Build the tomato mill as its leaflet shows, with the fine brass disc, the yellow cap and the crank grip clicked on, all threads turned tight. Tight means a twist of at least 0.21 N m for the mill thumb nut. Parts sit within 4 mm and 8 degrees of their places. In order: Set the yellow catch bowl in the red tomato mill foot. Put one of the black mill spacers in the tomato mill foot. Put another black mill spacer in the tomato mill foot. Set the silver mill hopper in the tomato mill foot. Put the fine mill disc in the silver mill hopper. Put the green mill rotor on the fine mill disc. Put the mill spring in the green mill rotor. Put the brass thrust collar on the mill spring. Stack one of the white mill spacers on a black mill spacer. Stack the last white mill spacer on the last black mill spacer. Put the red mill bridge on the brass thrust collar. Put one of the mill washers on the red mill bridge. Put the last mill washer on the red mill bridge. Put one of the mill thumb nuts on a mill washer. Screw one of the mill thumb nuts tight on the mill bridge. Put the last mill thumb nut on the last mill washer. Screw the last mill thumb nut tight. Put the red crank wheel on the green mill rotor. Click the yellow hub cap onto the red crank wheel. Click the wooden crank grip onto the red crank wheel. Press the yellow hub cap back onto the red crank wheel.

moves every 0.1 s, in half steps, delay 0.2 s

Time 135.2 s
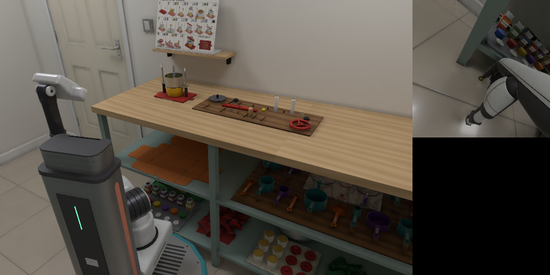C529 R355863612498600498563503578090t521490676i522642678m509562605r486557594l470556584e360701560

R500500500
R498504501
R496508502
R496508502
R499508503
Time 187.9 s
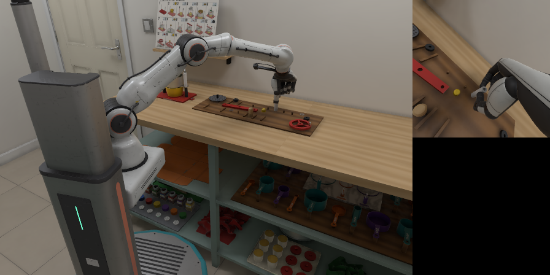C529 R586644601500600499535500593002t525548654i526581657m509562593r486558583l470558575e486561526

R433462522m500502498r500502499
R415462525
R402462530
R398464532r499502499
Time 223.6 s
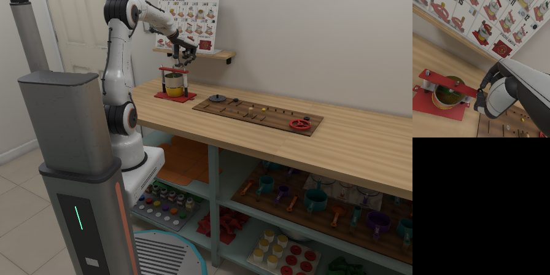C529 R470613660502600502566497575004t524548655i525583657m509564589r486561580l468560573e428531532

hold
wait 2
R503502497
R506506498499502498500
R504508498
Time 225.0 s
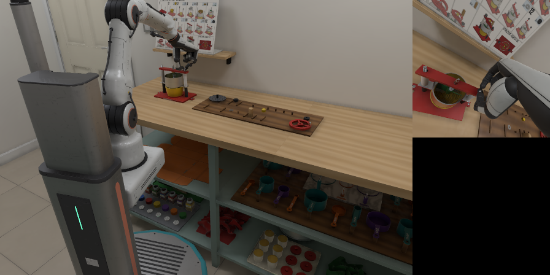C529 R471618659503600501566497575004t524548655i525583657m509564589r486561580l468560573e428531533

R501506497
hold
hold
Rt500503499i500497498
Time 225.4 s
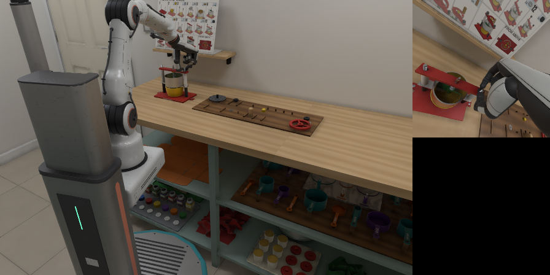C529 R471620659503600501566497575004t524548655i525583657m509564589r486561580l468560573e428532533

Rt500501500i500499500
Rt500499500i500501500
Rt500498500i500502500
Rt500497500i500503500
Rt500496500i499504500
Rt500494501i499507501m500499504r500499502l500499502
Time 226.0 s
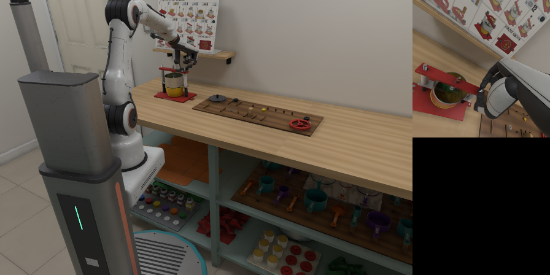C529 R471620659503600501567497575005t524547655i526584656m509564589r486561580l468560573e428532533

Rt500494500i499505500m500499508r500500505l501497507
Rm500499508r500497508l501498505
Rt500500499m500500509r500499504l501498507
Rt500502500m499500508r500496506l501499506
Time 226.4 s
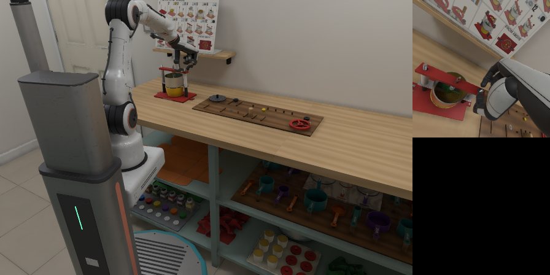C529 R471620659503600501567497575013t524542655i525590657m509562593r486560582l468558575e428532533

Rm499500507r500498507l501498504
R501494497i500499500m500500503r500498505l501500502
R503484492i500499500m500500502r500500503l501500501
R511478485500498500500
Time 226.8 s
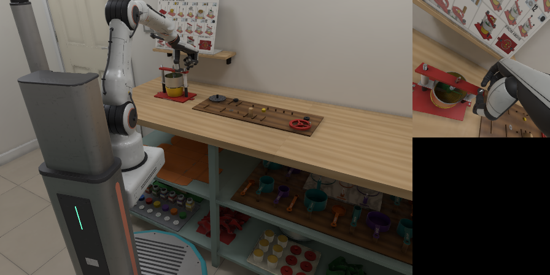C529 R471620659503600501567497575013t524542655i524591656m509562604r486557590l469556583e428532533

R526484465500496500500l500500501
R542498450500494500500l500500501
R556512437501492502500
R562522431501490502500
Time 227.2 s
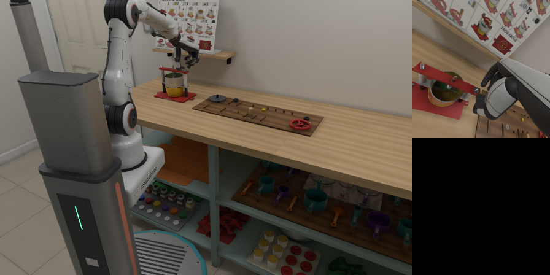C529 R473617656504600501565497576013t524542655i524591657m509562605r486557593l470556584e429530530

R567530428500490500500
R567532433500490500500
R568536434500492500500
R569538436500492500500
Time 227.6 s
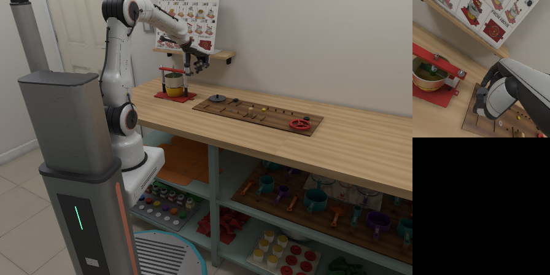C529 R486622642503600502560497580012t524543655i524591657m509562605r486557593l470556585e431527521

R568540439500490500500
R569542438500490500500
R568544441500492500500
R569546443500492500500
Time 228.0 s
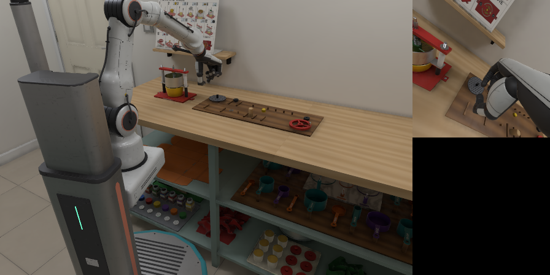C529 R501630628502600502554497584012t524543655i524591657m509562605r486557593l470556585e434527518

R568548445499490498500
R571548446499490498500
R565548453500492500500
R556546459500494500500
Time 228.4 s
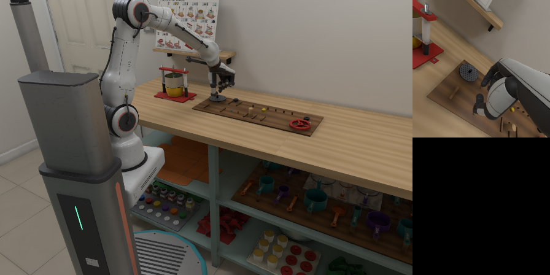C529 R516641616502600502548497588012t524543655i524591657m509562605r486557593l470556585e441528518

R541542470499494498500
R525530481501496497500
R510514492
hold
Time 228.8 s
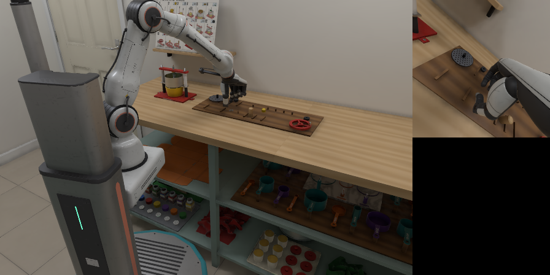C529 R528651608501600502543498590012t524543655i524591657m509562605r486557593l470556585e451532520

hold
hold
hold
hold
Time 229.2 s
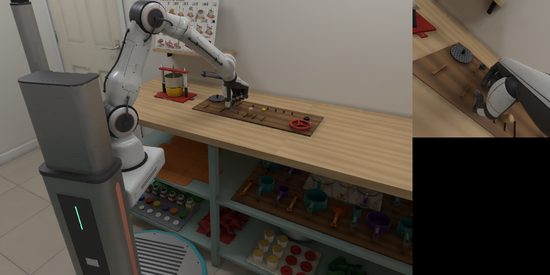C529 R530653607502600502542497591012t524543655i524591657m509562605r486557593l470556585e452533520

R497498499
hold
R497498499
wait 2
R498510501
R498522501498502501500
R498526501
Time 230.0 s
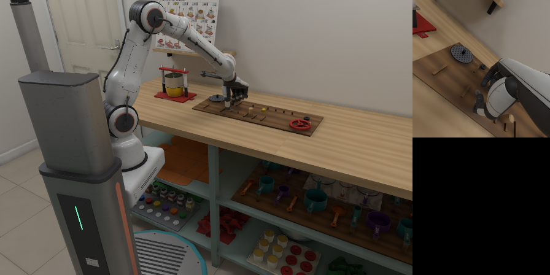C529 R529653607502600502542497591012t524543655i524591657m509562605r486557593l470556585e452532520

R499520498
R499512498
hold
hold
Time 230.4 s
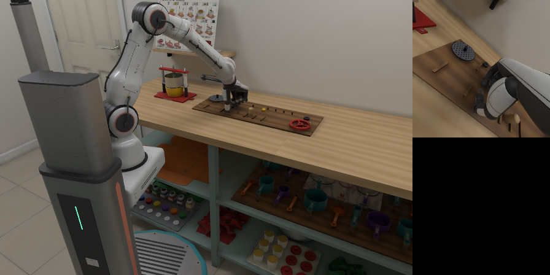C529 R529658607502600501543498590012t524543655i524591657m509562605r486557593l470556585e454534522

hold
Rt500502500i500498500
Rt500505500i500496500
hold
Ri500496500
Rt500502500i500496501
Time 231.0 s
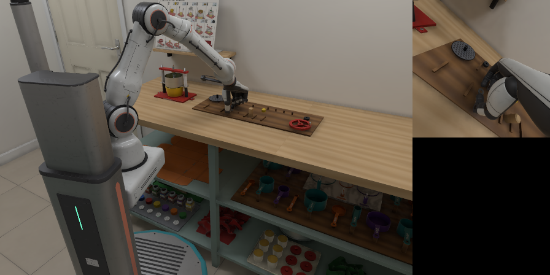C529 R529658607502600501543498590010t524544655i525590656m509562605r486557593l470556585e454534522

Rt500502500i500496501
Rt500502500i500496500
Rt500503500i500495500
Rt500499500i500499500
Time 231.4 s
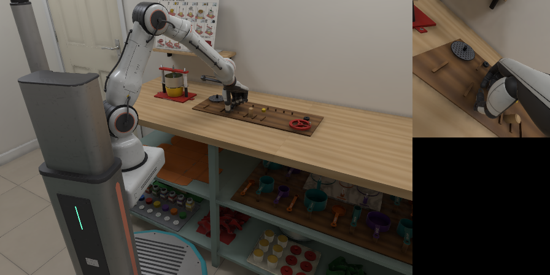C529 R529658607502600501543498590004t524548655i525585656m509562605r486557593l470556585e454534522

Rt500501499i500498499m500500499r500501499l501500499
Rt501504498i501496498m500500495r500500496l501500496
hold
Rm500500495r500500496l501501496
Rm500500496r500500496l501501496
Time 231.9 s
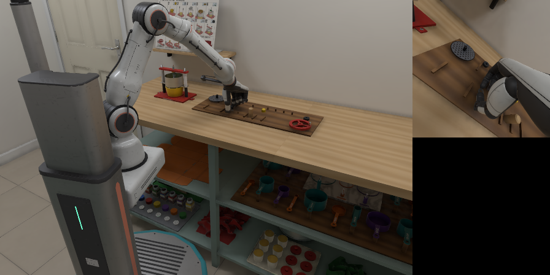C529 R529658607502600501543498590003t524548655i525584656m509562604r486557592l470556583e454534522

Rm500500496r500500496
Rm500500496r500501496l500501497
Rm500500496r500501496l500501497
R497496499m500500496r500501496l500501497
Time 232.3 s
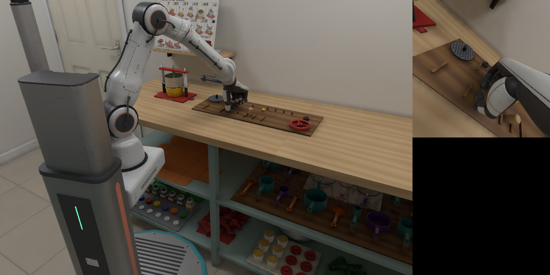C529 R529658607502600501543498590003t524548655i526584656m509562597r486557587l470557578e454534522

R496478500m500500496r499501496l500501497
R493454503
R478428516t500505498m500501497r499502498l500501498
R460416530500502500500
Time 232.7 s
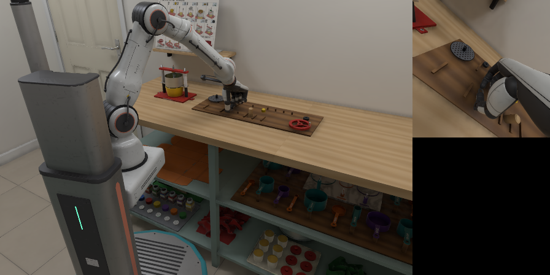C529 R529657607502600501543498590003t525548655i526584656m509562592r486558582l470558574e453534522

R444418543499504498500
R434426550500506500500m500501499r500502499
R425434553500506500500
R423442554500506500500
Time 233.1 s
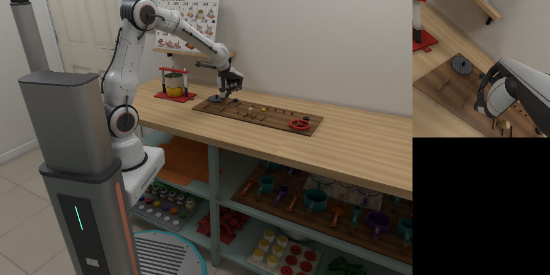C529 R522641613502600502545497589004t524548655i526584656m509563589r486559580l469559573e444529518

R422448557500506500500
R420452558499506503500
R416454557499506503500
R416456557500508500500
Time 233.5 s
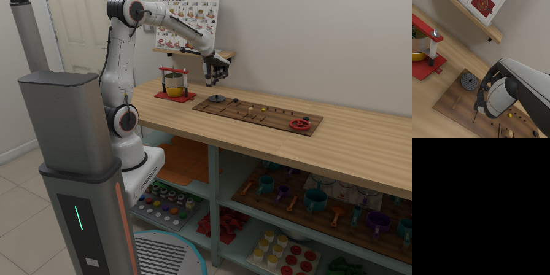C529 R506628625503600502549497587004t524548655i526584656m509564589r486561580l469559572e436527516

R416460559502508499500
R415464560501506502500
R416468559501506502500
R415470562501506502500
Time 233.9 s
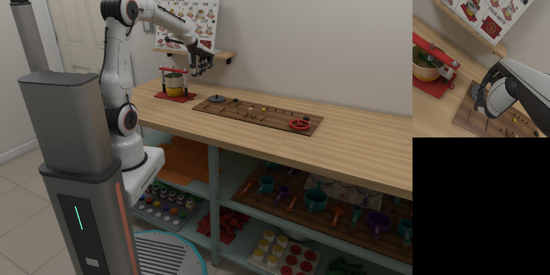C529 R488619638503600502554497584004t524548655i526584656m509564589r486561580l469559572e430526518

R413472563501506502500
R413476563501506502500
R413476563502506499500
R416480564502506499500
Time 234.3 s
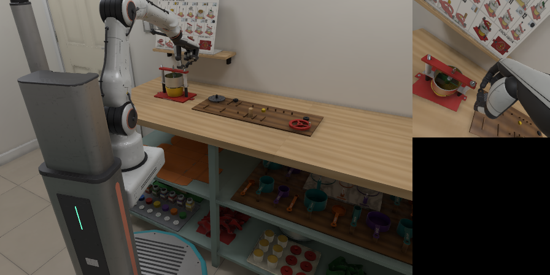C529 R470612652503600501558497582004t524548655i526584656m509564589r486561580l469559572e427528524

R417486565501506502500
R420492566501506502500
R425502564502506499500
R432510559502506499500
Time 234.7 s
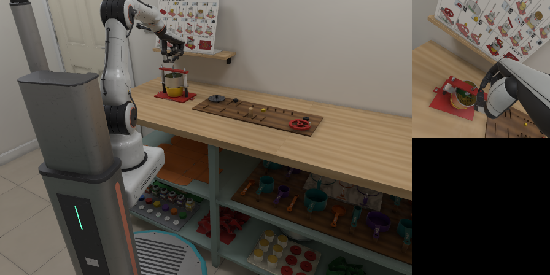C529 R451608667503600502562497578004t524548655i526584656m509564589r486561580l469559572e423532535

R451522544
R476526525
R492516508501500502500
R500502500
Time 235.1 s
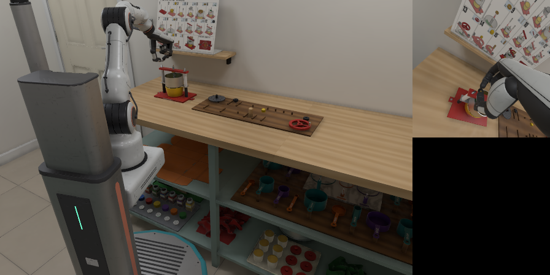C529 R437611680504600501565497576004t524548655i526584656m509564589r486561580l469559572e419540547

hold
hold
hold
hold
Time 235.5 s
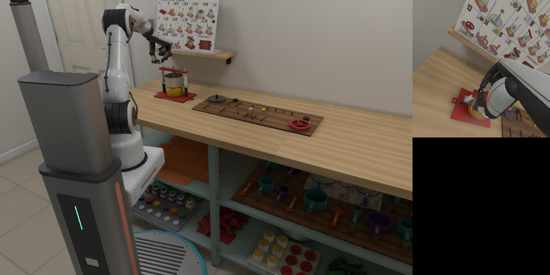C529 R436613681503600501565497576004t524548655i526584656m509564589r486561580l469559572e418541549

hold
hold
R501498497502502499500
R505498496
R505498496500500500500
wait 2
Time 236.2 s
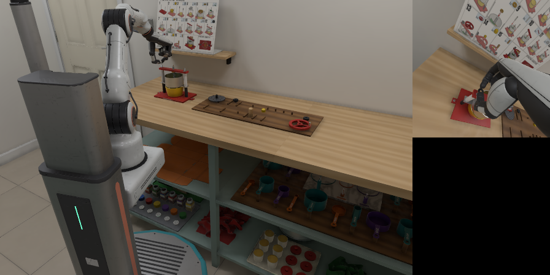C529 R436613681503600502566496575004t524548655i526584656m509564589r486561580l469559572e418541549

hold
R501502497
R503506497
R503508497
R503508497
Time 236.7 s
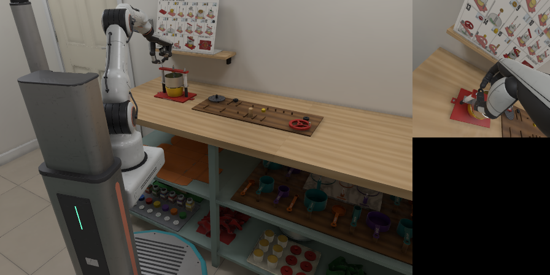C529 R437613681503600502566497575004t524548655i526584656m509564589r486561580l469559572e419541549

R503508497
R503508497t501505498
R501508497
R501508497
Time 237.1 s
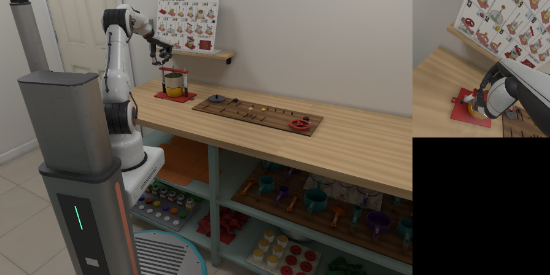C529 R437615681503600502566497575004t524548655i526584656m509564589r486561580l469559572e419541549

R501508497
R501508497
R501508497
R501508497
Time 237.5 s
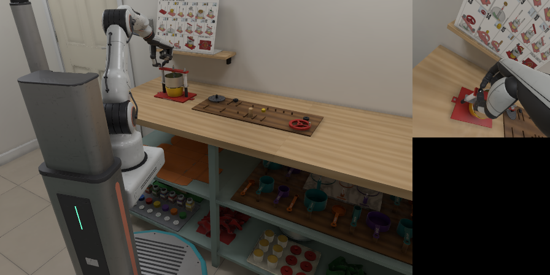C529 R437618681503600502566497575004t524548655i526584657m509564589r486561580l469559572e419541549

hold
hold
hold
Rt501504498i500497499
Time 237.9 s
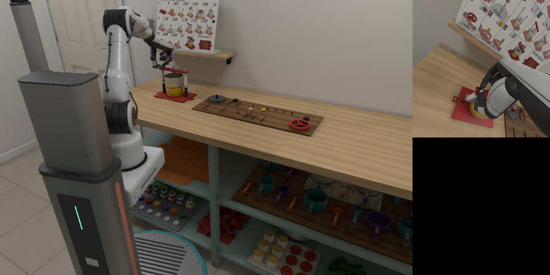C529 R437619681503600502566497575004t524548655i526584656m509564589r486561580l469559572e419541549

Rt500501500i500499500
Rt500499500i500501500
Rt500498500i500502500
Rt500497500i500503500
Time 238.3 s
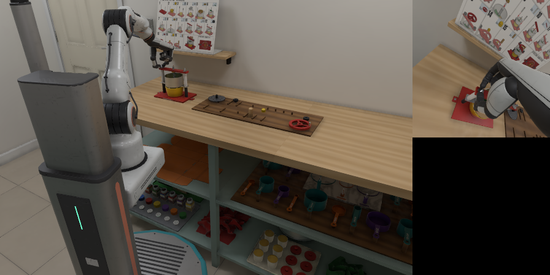C529 R437619681503600502566497575004t525548655i525584657m509564589r486561580l469559572e419541549

Rt500497500i500503500
Rt500495500i499506500m500499505r500499502l501498503
Rt500491501i499509500m500499508r500499505l501496504
Rt500493500m500499508r500496507l501498508
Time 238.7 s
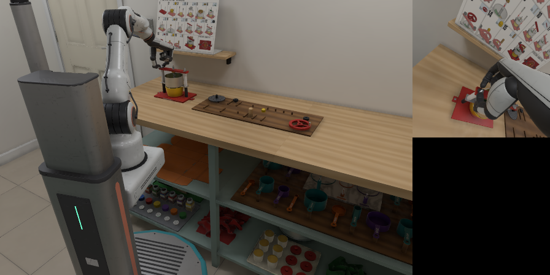C529 R437620681503600502566497575008t525546655i526587657m509564589r486561580l469559572e419541549

Ri499504500m500500509r500498508l500499505
Rm500500508r500500506l500500503
Rm500500507r500501505l500500502
Rr500500503l501500502
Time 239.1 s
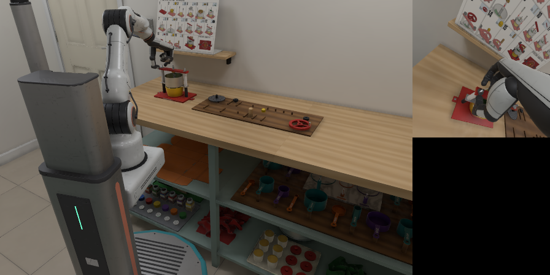C529 R437620681503600502566497575019t524538655i524595657m509562598r486557587l469556580e419541549

Rr500500503l501500502
Rr500499502l501500503
hold
R503494497
R505480491
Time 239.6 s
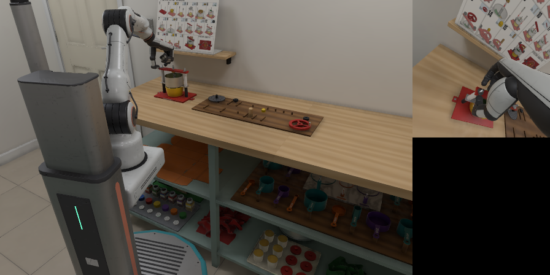C529 R437620681503600502566497575020t524537655i524595657m509562605r486557593l470556583e419541549

R509464481
R524456459500496500500
R542460439500494500500
R559470423501492502500
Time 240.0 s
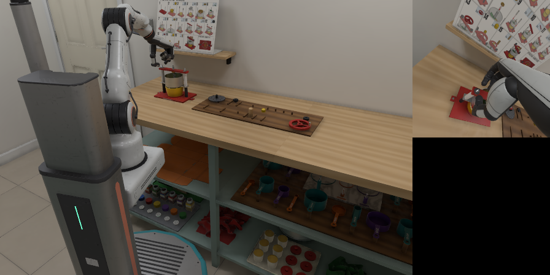C529 R438615678503600502565496576020t524538655i524595657m509562605r486557594l470556584e419540547

R568482419499492503500
R576494422498490501500
R582502426498490501500
R584506432500490500500
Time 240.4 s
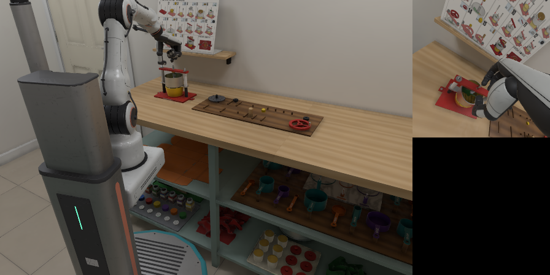C529 R451610662502600502561497580020t524538655i524595657m509562605r486557594l470556584e423531532

R587510437500492500500
R591514442497492499500
R595518447497490499500
R598522454500490500500
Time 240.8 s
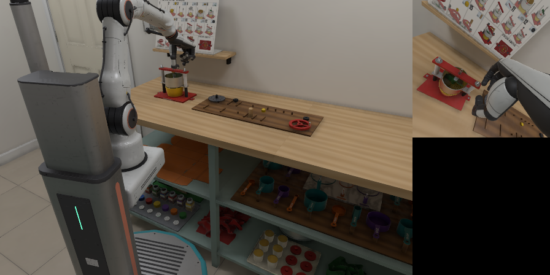C529 R469612648502600502554497584020t524538655i524595657m509562605r486557594l470556584e426526521

R598526459500492500500
R598530465500492500500
R600530471500490500500
R601534477499490498500
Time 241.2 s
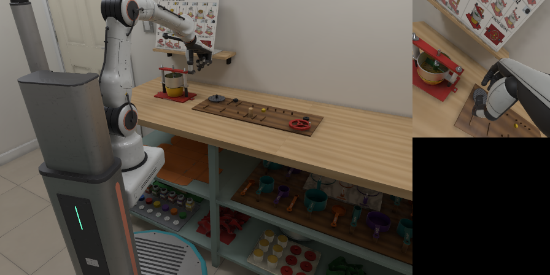C529 R489618639502600502548498588020t524538655i524595657m509562605r486557594l470556584e431526518

R598540480501492497500
R596544486502492499500
R596546492502492499500
R594552497501494497500
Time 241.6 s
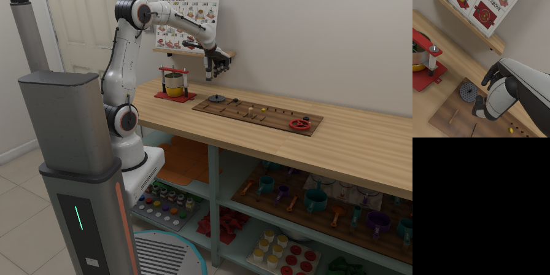C529 R511626635501600501542498591020t524538655i524595657m509562605r486557594l470556584e440530523

R587560500501494497500
R575566503501494497500
R561570507501496497500
R539562505
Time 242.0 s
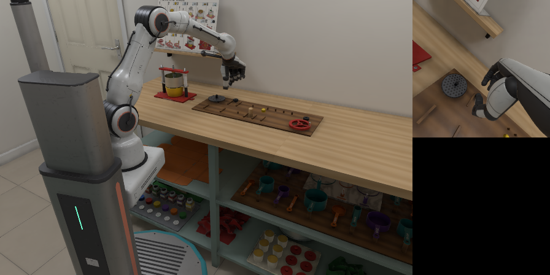C529 R531638634501600501537498593020t524538655i524595657m509562605r486557594l470556584e454538531

R517548504
R503526501
hold
hold
